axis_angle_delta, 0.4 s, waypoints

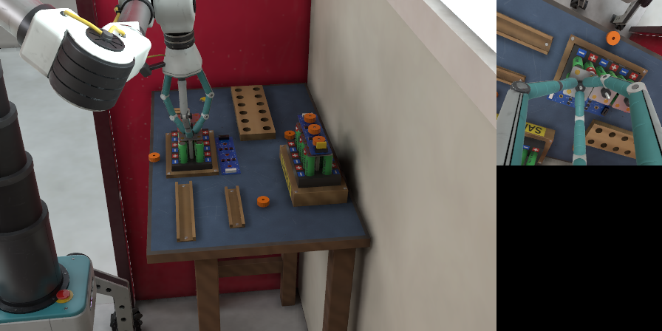R 433 -81 94, 4 4 -100, 12 99 4, 11, tips 0 -10 199, 10 7 199, -11 7 200. Camera 410 -1320 804, 10 83 -55, 99 -12 -1

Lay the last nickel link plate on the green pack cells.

position: -0.1 0.0 -1.2; rotation: 0.41 -0.91 0.06 0.1; gripper: 0.0; thumb: 0.0 0.7 -0.2; index: -0.8 -0.5 -0.3; middle: 1.1 -0.6 -0.4
